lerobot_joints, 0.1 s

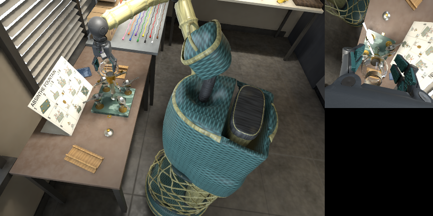R joints 137 36 64 115 126 80 -46, 593 -76 1141, 0 0 -100, 92 39 0, 80. Torso joints 571. Base. Camera 34 593 1869, 19 -59 -78, -92 -39 7
{"j1.pos": 137.4, "j2.pos": 36.3, "j3.pos": 64.0, "j4.pos": 115.1, "j5.pos": 125.7, "j6.pos": 80.4, "j7.pos": -45.9, "grip.pos": 71, "t1.pos": 571.2, "forward.pos": 0.0, "left.pos": 0.0, "turn_left.pos": 0.0}

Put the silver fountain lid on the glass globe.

{"j1.pos": 135.7, "j2.pos": 34.1, "j3.pos": 62.3, "j4.pos": 118.5, "j5.pos": 123.5, "j6.pos": 75.1, "j7.pos": -38.7, "grip.pos": 71, "t1.pos": 571.2, "forward.pos": 0.1, "left.pos": 0.0, "turn_left.pos": 0.0}
